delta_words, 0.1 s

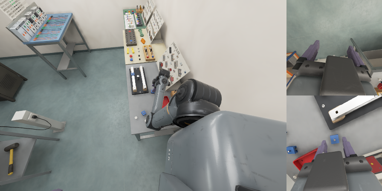R 98 751 510, -29 96 3, 10 0 100, 52. L -469 705 -243, 0 100 0, 22 0 98, 94. Base. Head -77 60. Camera 1673, 0 87 50, 100 0 0

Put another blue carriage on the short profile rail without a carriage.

R left 1 down 8 near 1 tipaway 0 L right 0 B500500500 E500500
